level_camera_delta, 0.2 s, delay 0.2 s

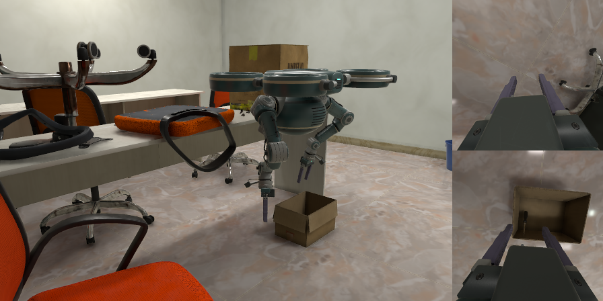R 433 689 1959, -18 97 18, 71 1 70, 65. L 166 705 1476, -3 94 -34, -8 -35 -94, 48. Camera 1075, 0 25 97, 100 1 0

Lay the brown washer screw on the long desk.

R500457500 L500457500
